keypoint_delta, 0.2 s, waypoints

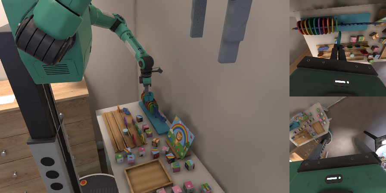R 96 89 309, 0 100 0, 11 0 -99, 110. L 0 672 1160, 0 100 0, 11 0 -99, 5. Base. Camera 889, -1 52 86, 100 2 0

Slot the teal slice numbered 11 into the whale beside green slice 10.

R500500500500500500500500500 L527502496503501506498501496 B500500500
